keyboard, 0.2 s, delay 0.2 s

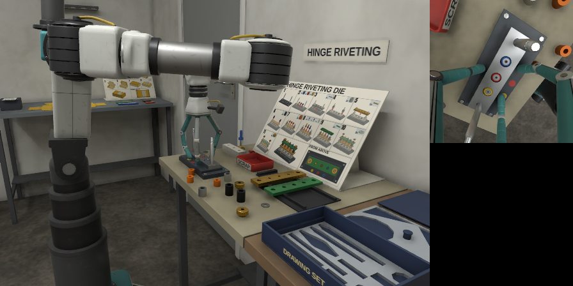R -50 322 977, 1 100 0, -89 1 -45, 67, tips 0 -41 200, 34 20 199, -34 20 199. Base. Camera 356, 0 27 96, 100 0 0

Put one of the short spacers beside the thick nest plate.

> d1 r32 s1 q3 z3 index -4 -2 -1 middle 4 -1 0
